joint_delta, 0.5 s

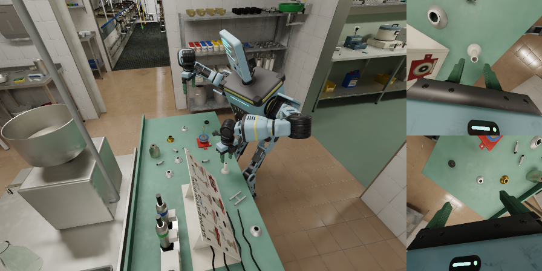R joints 153 52 -86 111 122 -110 125, 388 -251 318, 5 0 -100, 86 51 4, 110. L joints 147 45 -120 109 -72 77 -37, 479 235 108, -1 0 -100, -100 5 1, 44. Torso joints 408. Base. Camera 1015 780 875, -45 -64 -62, -81 59 -2

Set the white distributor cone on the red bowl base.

L455498486509455459518500 B500500500
